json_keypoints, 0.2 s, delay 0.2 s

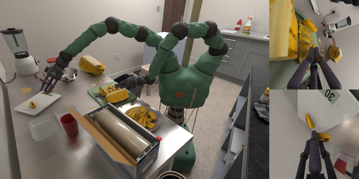R 366 -906 904, 59 -41 -70, -56 41 -72, 30. L 170 -507 850, 0 -96 -28, 0 -28 96, 2. Camera 1059 -299 1381, -85 -7 -53, -9 100 2
{"right": {"points": [294.8, -856.8, 988.0, 379.8, -916.1, 922.4, 351.3, -895.5, 886.3]}, "left": {"points": [169.8, -391.2, 883.7, 170.1, -509.6, 861.0, 170.0, -503.5, 839.9]}}

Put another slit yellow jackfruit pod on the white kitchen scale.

{"right": {"points": [316.7, -887.6, 940.2, 393.6, -956.1, 874.5, 370.5, -935.2, 841.4]}, "left": {"points": [169.7, -391.2, 883.7, 170.0, -509.4, 860.3, 169.9, -503.7, 840.7]}}
